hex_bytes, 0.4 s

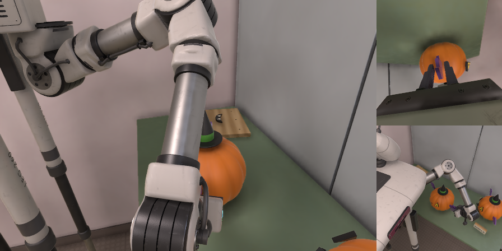R -3 350 343, 15 61 78, -98 -2 20, 25. Base. Camera 476, -3 46 89, 100 6 0

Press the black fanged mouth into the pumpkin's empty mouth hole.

60288453D78684C743A95800800800
